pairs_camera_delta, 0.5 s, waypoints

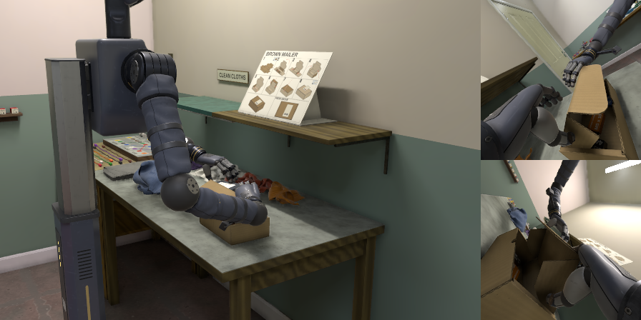R 25 148 1635, 19 36 91, -41 -82 40, 74, tips 15 2 124, 21 92 125, 4 89 125, -12 85 122, -27 87 109. L -64 88 1756, 43 90 -5, -70 37 62, 71, tips 15 -5 124, 21 -90 125, 4 -91 125, -13 -91 121, -28 -93 108. Base. Camera 651, 0 -97 -24

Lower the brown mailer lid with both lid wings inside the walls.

R: position x=+1 y=+2 z=-1 rotation rx=+0.2 ry=+0.1 rz=-0.1 grip=+6 thumb thumb_x=+0 thumb_y=-2 thumb_z=+0 index index_x=+0 index_y=+3 index_z=+0 middle middle_x=+0 middle_y=+3 middle_z=+0 ring ring_x=+0 ring_y=+3 ring_z=+0 little little_x=+0 little_y=+3 little_z=+0 | L: position x=-43 y=-38 z=-16 rotation rx=-1.2 ry=+14.4 rz=+7.4 grip=-8 thumb thumb_x=-1 thumb_y=-4 thumb_z=+0 index index_x=+0 index_y=+5 index_z=+0 middle middle_x=+0 middle_y=+5 middle_z=+0 ring ring_x=+0 ring_y=+5 ring_z=+0 little little_x=+0 little_y=+5 little_z=+1 | base forward=+0 left=+0 turn_left=+0.0
